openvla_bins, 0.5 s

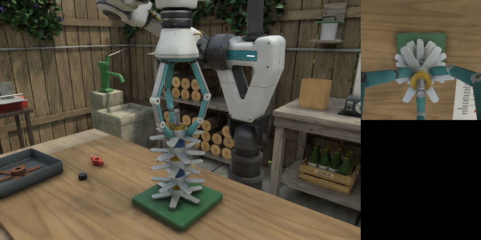R -7 20 571, 0 95 30, 33 28 -90, 33, tips 0 -22 198, 20 12 199, -21 12 199. Base. Camera 376, -1 -96 -29

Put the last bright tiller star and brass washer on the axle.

128 126 127 128 128 128 71 128 106 134 154 143 137 102 143 137 128 128 128
